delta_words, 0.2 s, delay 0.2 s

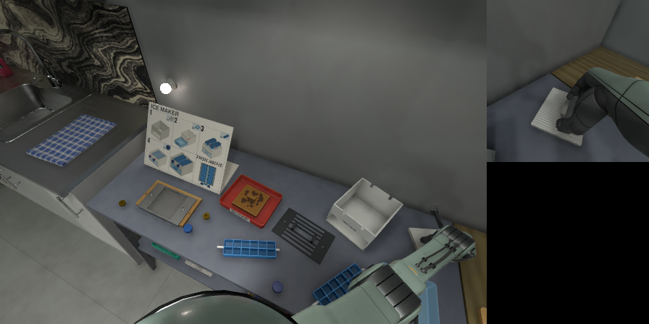R 694 812 365, 3 93 38, 100 0 -8, 35, tips 19 19 148, 20 93 150, 8 52 89, -13 48 80. Base. Head -18 47. Camera 856, 0 73 68, 100 0 0

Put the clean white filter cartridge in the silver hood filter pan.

R right 2 down 2 close 1t500502500i500499500m500500500r500500500 B500500500 E501500
